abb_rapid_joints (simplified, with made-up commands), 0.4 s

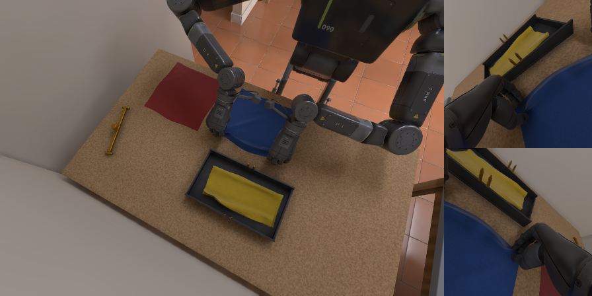R joints 62 63 -88 122 29 -64 75, 424 -242 16, 0 0 -100, 100 -1 0, 3, tips 15 34 125, 21 53 126, 4 52 126, -13 47 122, -28 50 109. L joints 50 14 -74 106 14 -94 74, 429 -25 15, 1 0 -100, -100 2 -1, 23, tips 15 -16 124, 21 -56 125, 4 -53 126, -13 -47 122, -28 -50 110. Torso joints 309. Base. Camera 730 -64 759, -31 -19 -93, -45 89 -3
T_ROB_R: MoveAbsJ [62.3,62.5,-87.8,122.0,28.9,-63.6,75.3], v10, fine, tool0;
T_ROB_R: g_MoveTo 3.2;
T_ROB_R: Set_thumb [14.8,34.5,124.8];
T_ROB_R: Set_index [21.0,53.3,125.6];
T_ROB_R: Set_middle [3.8,51.9,125.8];
T_ROB_R: Set_ring [-12.9,47.0,121.8];
T_ROB_R: Set_little [-27.7,49.8,109.2];
T_ROB_L: MoveAbsJ [49.7,14.3,-74.2,105.5,14.4,-93.6,74.3], v10, fine, tool0;
T_ROB_L: g_MoveTo 23.1;
T_ROB_L: Set_thumb [14.8,-16.3,124.3];
T_ROB_L: Set_index [21.2,-56.3,125.2];
T_ROB_L: Set_middle [3.6,-52.6,125.9];
T_ROB_L: Set_ring [-12.8,-47.1,121.6];
T_ROB_L: Set_little [-28.2,-49.7,109.7];
Set_torso [308.5];
Set_base [0.0,0.0,0.0];

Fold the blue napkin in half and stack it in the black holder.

T_ROB_R: MoveAbsJ [62.1,62.6,-87.8,121.9,28.7,-63.4,75.5], v10, fine, tool0;
T_ROB_R: g_MoveTo 0.0;
T_ROB_R: Set_thumb [15.2,44.2,122.6];
T_ROB_R: Set_index [20.6,46.9,124.2];
T_ROB_R: Set_middle [4.2,47.2,124.3];
T_ROB_R: Set_ring [-12.8,47.7,121.6];
T_ROB_R: Set_little [-27.1,48.6,108.7];
T_ROB_L: MoveAbsJ [49.6,14.2,-74.3,105.4,14.4,-93.6,74.3], v10, fine, tool0;
T_ROB_L: g_MoveTo 17.2;
T_ROB_L: Set_thumb [14.9,-16.5,124.2];
T_ROB_L: Set_index [21.2,-49.6,124.8];
T_ROB_L: Set_middle [3.6,-46.8,124.8];
T_ROB_L: Set_ring [-12.8,-47.0,121.6];
T_ROB_L: Set_little [-27.9,-49.3,109.6];
